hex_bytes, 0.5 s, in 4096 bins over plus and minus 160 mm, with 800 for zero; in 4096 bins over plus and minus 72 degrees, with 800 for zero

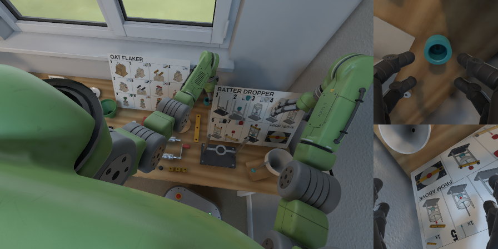R 412 547 304, 0 100 0, -79 0 61, 126, tips 18 -74 147, 18 74 147, -18 74 147, -18 -74 147. L 128 732 569, 15 99 6, -38 0 93, 51, tips 18 33 147, 18 -34 147, -18 -34 147, -18 34 147. Base. Head 27 62. Camera 1562, 0 88 47, 100 0 0

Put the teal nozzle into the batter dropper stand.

80080080080080080000080080080080080080080080080080080080089C8229BB7FE8017F3984800800800800800800800800800800800800800800800800800
